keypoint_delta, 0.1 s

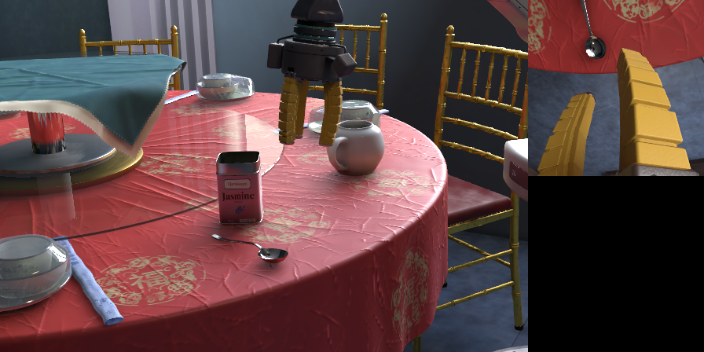R 45 311 1132, -14 99 -7, 71 15 69, 48. Camera 1254, -2 31 95, 100 5 0

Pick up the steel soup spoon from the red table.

R487518487496498510493499482
